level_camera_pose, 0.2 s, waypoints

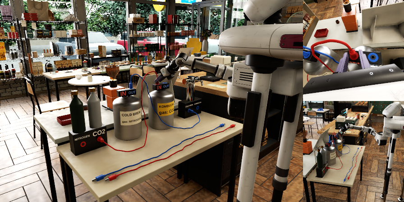R 40 295 1430, -59 63 50, 66 1 76, 32. Base. Camera 614, 0 29 96, 100 1 0
R510574607441563550566501576032 B500500500

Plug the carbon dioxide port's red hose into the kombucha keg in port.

R510574607441563550566501575033
